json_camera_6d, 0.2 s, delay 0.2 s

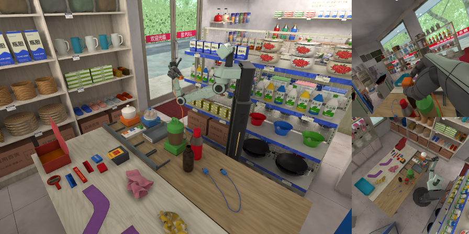R 32 -330 1570, 57 67 -48, -70 10 -71, 15, tips 19 32 149, 21 78 150, 8 54 75, -13 52 67. Base. Camera 1043, -1 -87 -49
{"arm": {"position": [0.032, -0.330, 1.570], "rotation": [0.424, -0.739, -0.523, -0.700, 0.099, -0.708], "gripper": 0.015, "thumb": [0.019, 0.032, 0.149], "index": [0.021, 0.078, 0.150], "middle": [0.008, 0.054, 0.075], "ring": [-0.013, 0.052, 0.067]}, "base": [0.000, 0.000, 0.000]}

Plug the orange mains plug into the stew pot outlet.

{"arm": {"position": [-0.008, -0.292, 1.650], "rotation": [0.402, -0.771, -0.494, -0.752, 0.030, -0.659], "gripper": 0.001, "thumb": [0.024, 0.059, 0.141], "index": [0.025, 0.053, 0.142], "middle": [0.008, 0.054, 0.076], "ring": [-0.013, 0.052, 0.067]}, "base": [0.000, 0.000, 0.000]}
